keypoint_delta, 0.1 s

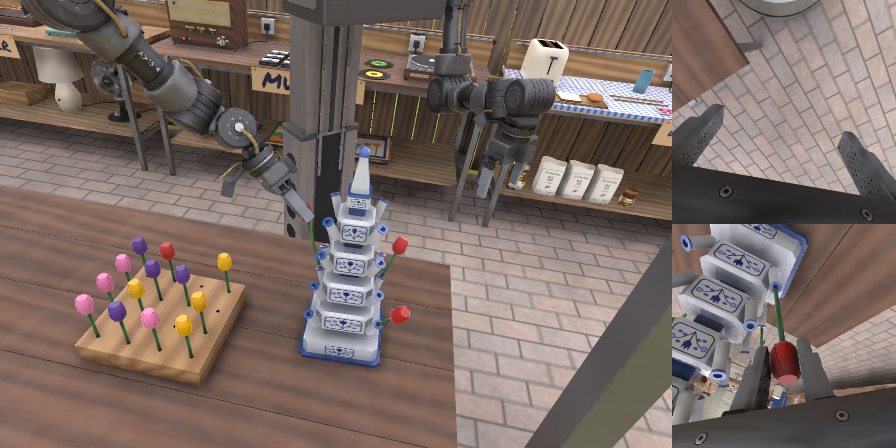R -32 478 683, 64 75 -16, -32 45 83, 26. L 410 469 829, 0 100 0, 82 0 58, 110. Camera 691, 4 59 81, 100 -7 0

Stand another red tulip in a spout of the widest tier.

R500502499498503504502498495 L500500500500500500500500500
